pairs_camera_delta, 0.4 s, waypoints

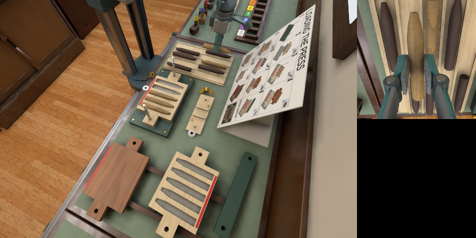R 170 -315 697, 4 45 89, -40 83 -39, 18. Base. Camera 580, -4 -45 -89

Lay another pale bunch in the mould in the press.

position x=-116 y=+53 z=-104 rotation rx=+0.0 ry=-0.2 rz=-0.4 grip=-2 | base forward=+0 left=+0 turn_left=+0.0
